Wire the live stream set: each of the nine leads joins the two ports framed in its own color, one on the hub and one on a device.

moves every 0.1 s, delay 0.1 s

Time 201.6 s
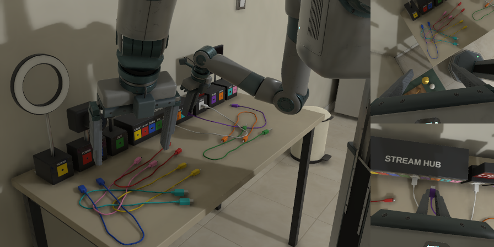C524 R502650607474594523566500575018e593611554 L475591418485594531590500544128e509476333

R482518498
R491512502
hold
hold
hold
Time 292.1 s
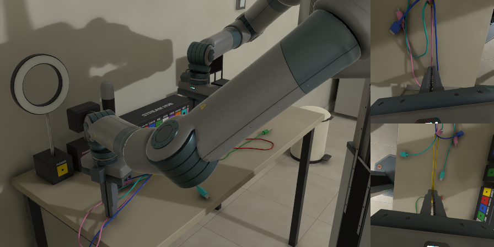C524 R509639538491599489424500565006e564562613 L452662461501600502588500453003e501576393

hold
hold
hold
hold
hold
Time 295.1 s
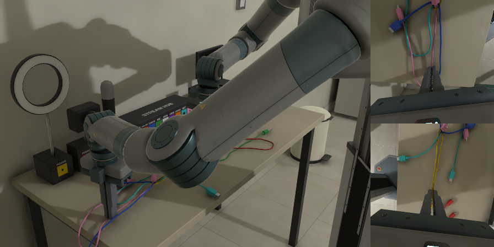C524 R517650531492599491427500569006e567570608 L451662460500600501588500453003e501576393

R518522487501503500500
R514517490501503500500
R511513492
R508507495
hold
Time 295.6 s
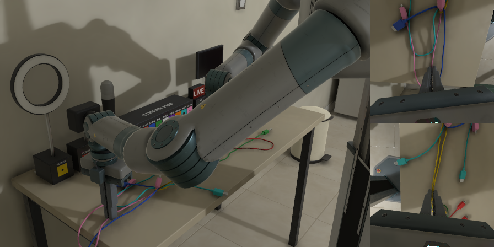C524 R522658526491599492430500571006e571577604 L451662460500600501588500453003e501576393

hold
hold
hold
hold
hold
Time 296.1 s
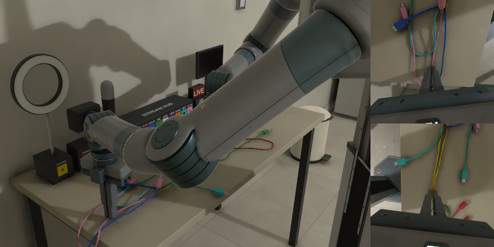C524 R523658526491599492430500572006e572577603 L452662460500600501588500453003e501576393

hold
hold
hold
hold
hold
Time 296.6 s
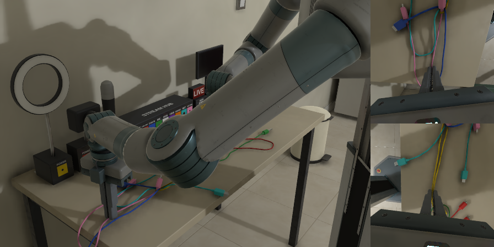C524 R523658526491599492430500572006e572577603 L452662460500600501588500453003e501576393

hold
hold
L499502498500500501510
L500503498500500501513
L500495499
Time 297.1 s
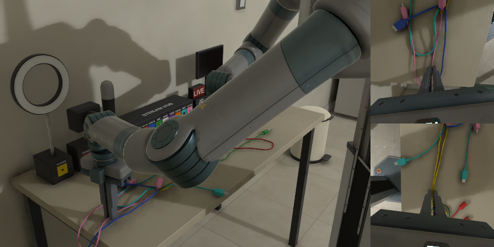C524 R523659526491599492430500572006e572577603 L451663459500600501588501453016e501576393

L502483501
L506472505500501500500e492489495
L511468509500502500505
L521470518500505500500
L529474527500508500503
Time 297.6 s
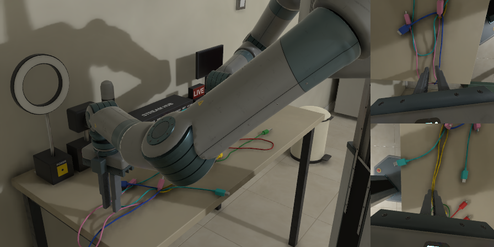C524 R523659526492599492430500572006e572577603 L453655461499600500588501452021e500574391

L536479533499510500500
L538484536499512500503
L539488537500512499500
L538490535500511499503
L535491532500509499500
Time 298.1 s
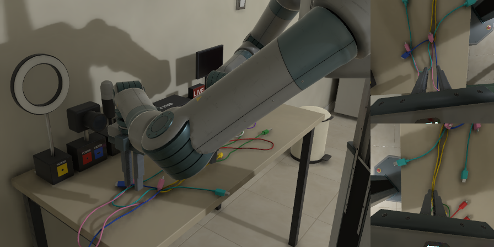C524 R523659526491599492430500572006e572577603 L468647476499600500579501439030e499574395

L530493527500507500504
L523494521500505500500
L517496514500504500500
L510497508
hold
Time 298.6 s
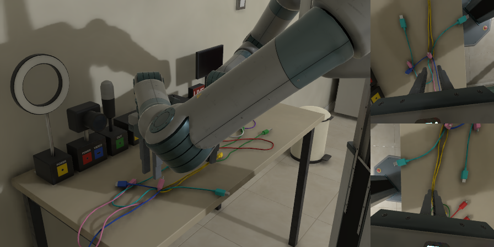C524 R523659526491599492430500572006e572577603 L478645485499600500573500432034e500575403

hold
hold
hold
hold
hold
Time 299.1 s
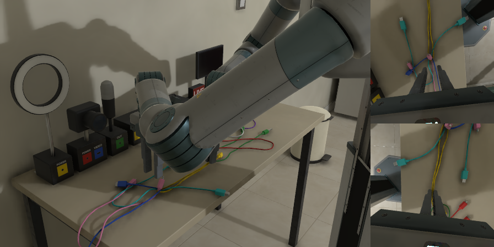C524 R523659526491599492430500572006e572577603 L479645486499600500573500432034e500575404

hold
hold
hold
hold
L502501500503499497497
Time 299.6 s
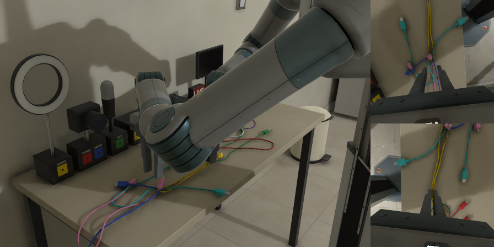C524 R523659526491599492430500572006e572577603 L479645486499600500573500432034e500575404

L502503501507498494500
L502506502511497490500
L503507502515497487500
L503508503520496484500
L503508503523496481500
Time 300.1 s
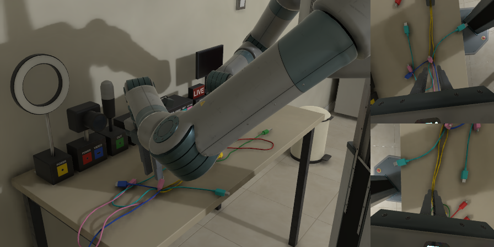C524 R523659526491599492430500572006e572577603 L479647487509599510575500434031e502577400

L503508503525495480500
L503507504526495480500
L504509505527495481500
L505510506525495482500
L508514509518496488500
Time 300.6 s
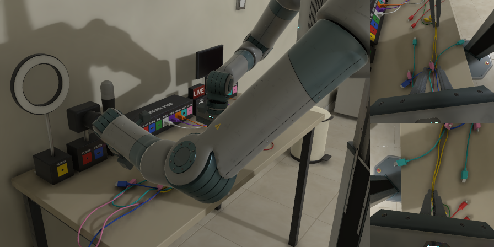C524 R523658526491599492430500572006e572577603 L481651489537580547579500439031e509584392

L510517512
L510516513
L508512510501500500497
L505507505
hold
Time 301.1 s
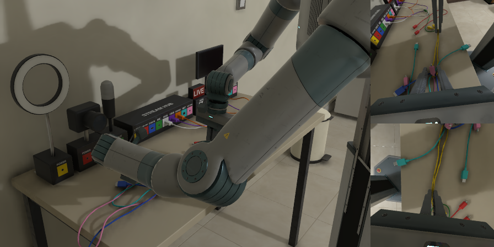C524 R523659526491599492430500572006e572577603 L484657493541571557581500441031e514589396

L502500500500500500497
hold
L501499500500500500497
hold
L501499499500500500497
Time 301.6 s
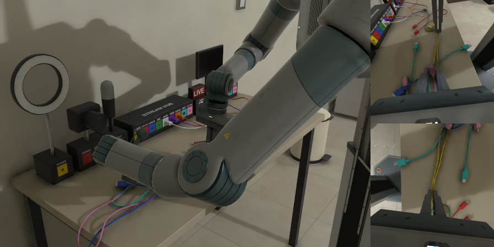C524 R523659526492599492430500572006e572577603 L484658494542571557581500441022e515590397

hold
L501498499500500500497
hold
L501499499500500500497
hold
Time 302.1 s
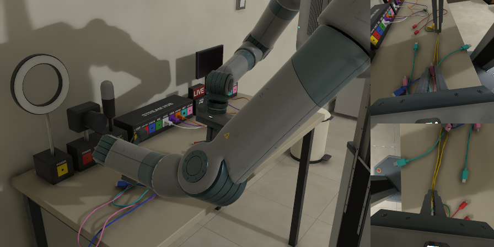C524 R523659526491599492430500572006e572577603 L484658494542571557581500441016e514590397

L501499499500500501497
hold
L501499499500500500497
hold
hold
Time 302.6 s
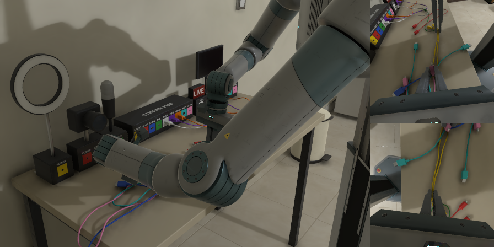C524 R523659526491599492430500572006e572577603 L484658494542571557581500441015e515590396

hold
R498500497 L499499497
R495501494 L497499493
R491503489 L493499489
R488504485 L490499485500500500497
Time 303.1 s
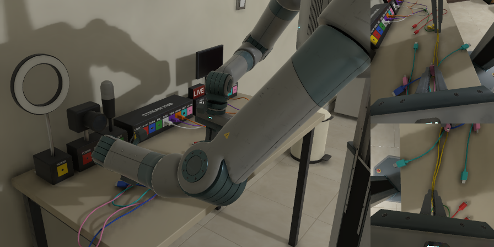C524 R522659525492599492430500572006e571578603 L484658493542571557581500441015e514590396

R484506480501500500500 L487500481
R481507477 L485500478499500501500
R479507475501500499500 L484501476497500503500
R479507475 L484501477493501506497
R481506478 L486502479487503510500
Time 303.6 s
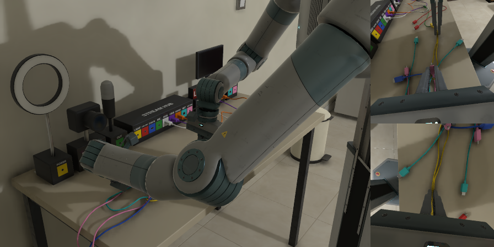C524 R514662517492599493430500571006e565585595 L477658485541573556581500441015e512588394

R485506481 L488502483482504513500
R488504485 L490502486481504514500
R490504488 L493503488483504513500
R492502490 L494503490487503511500
R494502492 L496504492491502508497
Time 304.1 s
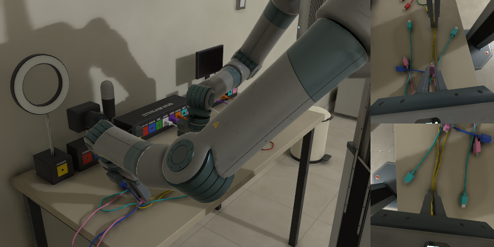C524 R508664510493599493430500572006e559590587 L472660479528589535578500437015e508583391

L497503495495501505500
L499501497
hold
hold
hold
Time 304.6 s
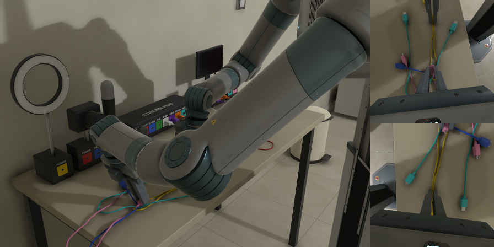C524 R507665509493599493430500572006e558591585 L471661477524593529577500436014e507582392

hold
hold
R501499499
R501499498
hold
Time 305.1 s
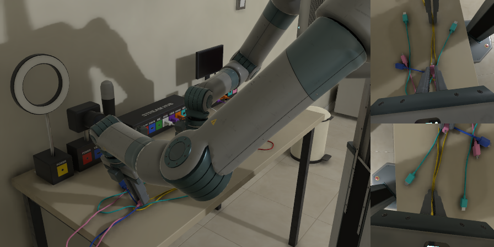C524 R507665509493599493430500572006e558591585 L471661477524593529577500436014e507582392

hold
hold
hold
hold
hold
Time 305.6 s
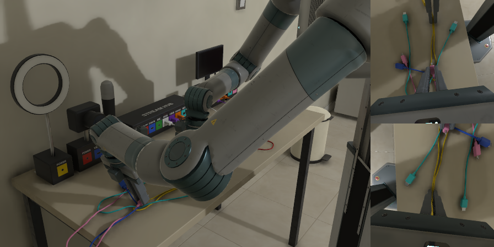C524 R507665509493599493430500572006e557591584 L471661477524593529577500436014e507582392

hold
hold
hold
hold
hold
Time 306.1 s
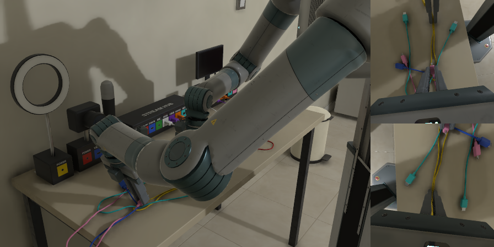C524 R507665508493599493430500572006e557591584 L471661477524593529577500436014e507582392

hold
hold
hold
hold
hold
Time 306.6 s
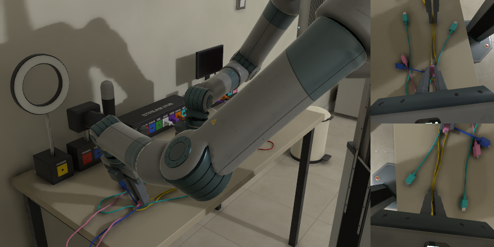C524 R507665508493599493430500572006e557591584 L471661477524593529577500436014e507582392

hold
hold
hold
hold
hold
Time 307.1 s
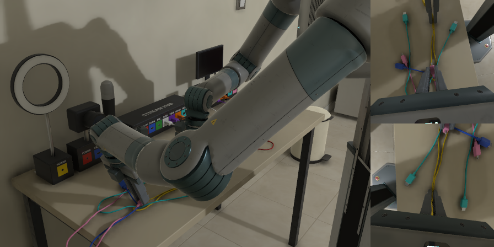C524 R507665508493599493430500572006e557591584 L471661477524593529577500436014e507582392

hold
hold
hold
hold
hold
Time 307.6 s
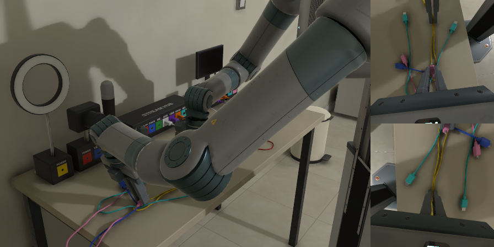C524 R507665508493599493430500572006e557591584 L471661477524593529577500436014e507582392

R501499499500500500510
R501499499500500500507
hold
R501493498
R501484496501501500506 L501499500500500499500
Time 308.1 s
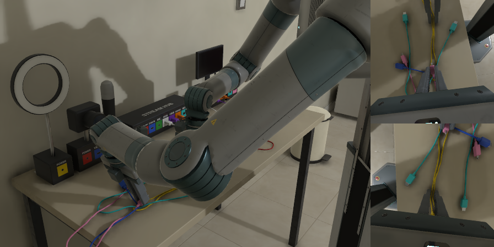C524 R507665508493599493430500572013e557591584 L471661477524593529577500436014e507582392

R504477488501507500500 L502497501503500497500
R508476478501515499506 L503495502507500494500
R511480469501524498500e495520467 L504493503511500491500
R513485463502529497504 L505491503514500489500
R513490463502530497500 L505490504515500488500
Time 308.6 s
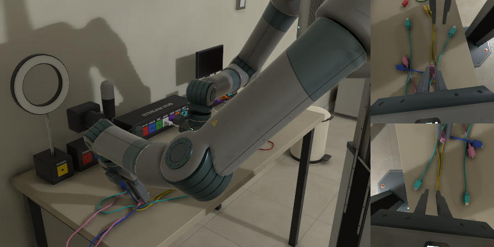C524 R509657501493600495444500583029e556595579 L472660478531588536577500436014e507583392

R512494466502527498505 L505490504515500488500
R510496472501521498500 L505491505513500489500
R508497478501514499500 L505493504512500490500
R506498486500508499500 L504495503508500493500
R503499493500504500500
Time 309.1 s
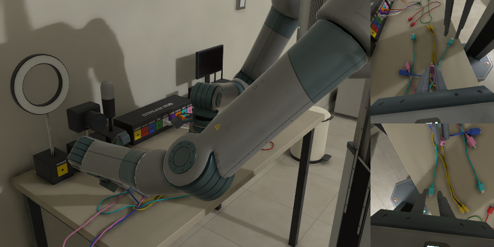C524 R513655489495600499474500597034e557604562 L474657480544573552577499436014e508584393

L502498501
R501499500
hold
hold
hold
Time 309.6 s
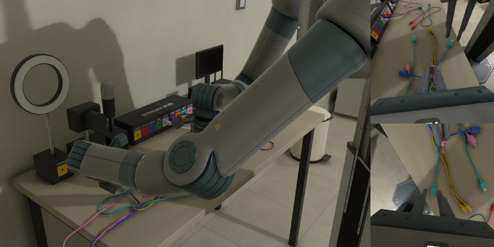C524 R513655488495600499476500597034e558605560 L474656480546571553576499436014e509584395

hold
hold
hold
hold
R501507501
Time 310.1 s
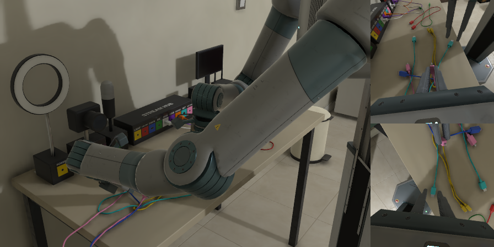C524 R513655488495600499476500597034e558605560 L474656480546571553577499436014e508584395

R501515503500501500500
R501521504
R501523503
R501520502
R502516501
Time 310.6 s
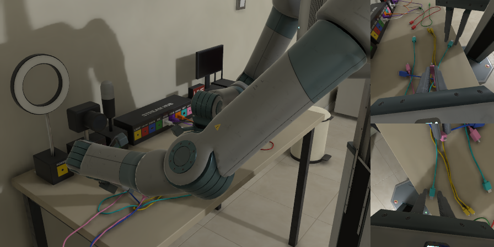C524 R513662489496600499477500597034e560605561 L474656480546571553577499436014e508584394

R501510500
R501506499
hold
hold
hold
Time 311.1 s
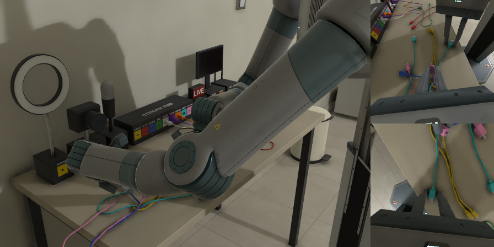C524 R514666489495600499477500597034e561605561 L474656480546571553577499436014e508584394

R501499500500500500497
hold
R501499500500500500497
hold
R501499500500500500497
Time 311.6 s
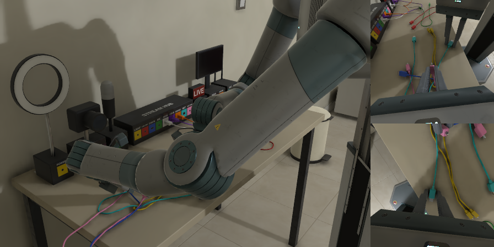C524 R514665489495600499477500597029e561605561 L474656480546571553577499436014e508584395

hold
R500500500500500500497
hold
R500499500500500501497
R501499499
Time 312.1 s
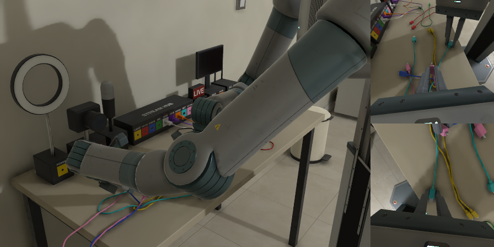C524 R513666489496600499477500597020e561605561 L474656480546571553577499436014e508584395

R501499499500500500497
hold
R501499500500500500497
hold
hold
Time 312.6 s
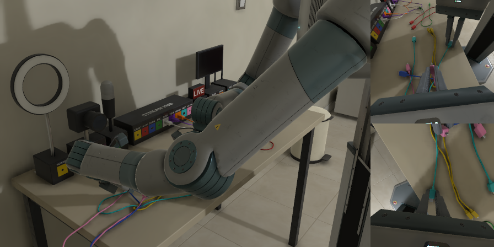C524 R513665489495600499477500597018e561605561 L474656480546571553577499436014e508584395

R501500500500500500497
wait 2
R500492502
R498486505500499500500
R493482515500496500500
R489485525500493500500
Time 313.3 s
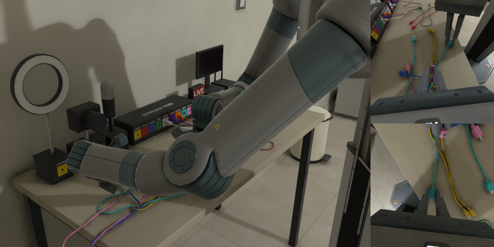C524 R513663490495600499477500597018e561605562 L474656480546571553577499436014e508584395

R484489536500489500500
R480494541500485500500
R476497542500482500500
R473498541500481500500
R470499539500480500500
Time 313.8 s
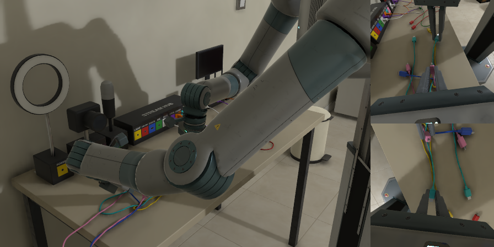C524 R505660505496600498458500591018e557597575 L474656480546571553577499436014e508584395

R468499537500480500500
R470501536500481500500
R477502534501483500500
R496505525501485501500
R513507513500488501500
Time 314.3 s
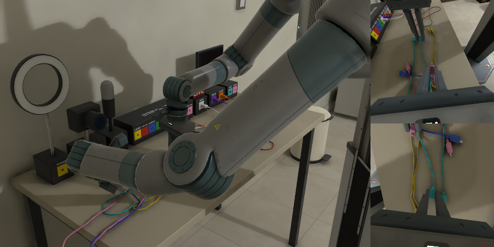C524 R493660521497600497435500576018e551587586 L474656480546571553577499436014e509584394

R520512504
R515513500500496500500
R508510499
R503505499500499500509 L500499499
hold
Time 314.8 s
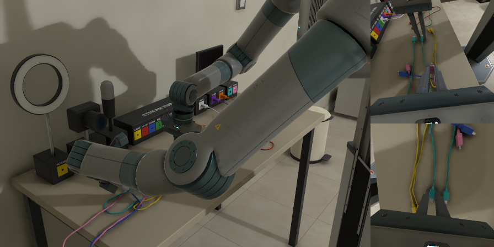C524 R499665523497600496428500570018e554586590 L474656480546571553577499436014e509584394

hold
R501499499
hold
hold
R501498499
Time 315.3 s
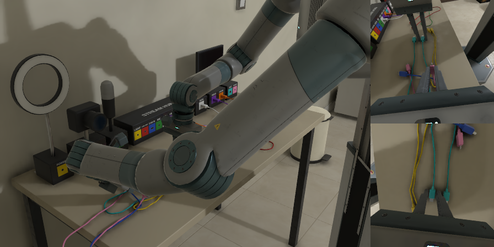C524 R499665523497600496428500570027e555586590 L474656480546571553577499436014e508584395

R501494499
R501489499
R501481500
R501475500501500500505
R501471499
R501471499
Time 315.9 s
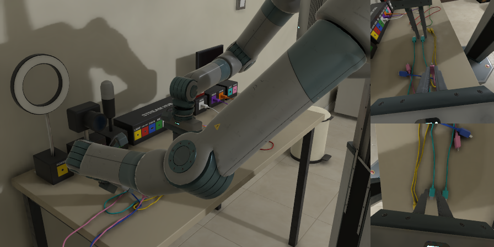C524 R499660523496600496428500570029e554584591 L474656480546571553577499436014e508584395

R501479499
hold
hold
hold
hold
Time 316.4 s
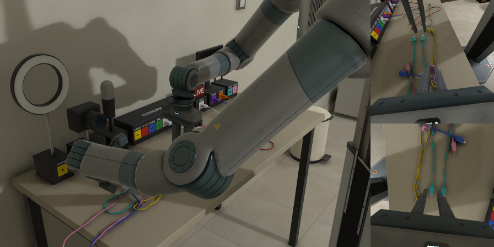C524 R499653523497600497428500570032e552582593 L474656480546571553577499436014e508584395

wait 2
R493499496500505500500
R485499492500511500500
R477499488500520500500
R472500486500526499500
R469500485500533499500
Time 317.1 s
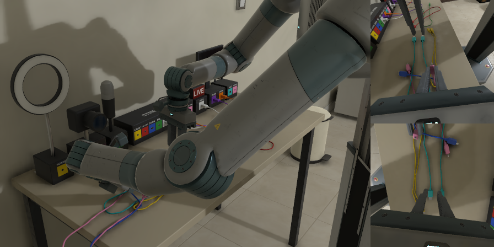C524 R493653521497600497439500579032e550584589 L474656480546571553577499436014e508584395

R467500484500538499500
R467499484501542499500e482517463
R468499485501544499500
R469499485501544499500
R469500485500544499500
